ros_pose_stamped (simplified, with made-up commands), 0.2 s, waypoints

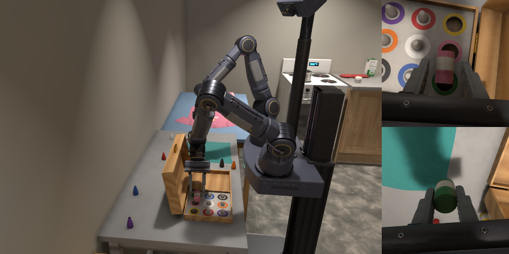R 400 -140 181, 0 0 -100, -26 97 0, 28. L 388 218 64, -6 59 -81, 100 9 0, 45. Base. Camera 311 1249 783, 9 -92 -38, -99 -10 0
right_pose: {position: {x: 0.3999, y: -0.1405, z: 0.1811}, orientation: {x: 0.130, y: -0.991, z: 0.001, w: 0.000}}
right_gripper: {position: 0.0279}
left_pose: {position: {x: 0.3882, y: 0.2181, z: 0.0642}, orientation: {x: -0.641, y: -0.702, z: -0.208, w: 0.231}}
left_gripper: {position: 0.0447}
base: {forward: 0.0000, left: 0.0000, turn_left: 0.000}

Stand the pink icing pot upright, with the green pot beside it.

right_pose: {position: {x: 0.4007, y: -0.1396, z: 0.1806}, orientation: {x: 0.130, y: -0.991, z: 0.001, w: 0.000}}
right_gripper: {position: 0.0221}
left_pose: {position: {x: 0.3882, y: 0.2182, z: 0.0462}, orientation: {x: -0.641, y: -0.702, z: -0.208, w: 0.230}}
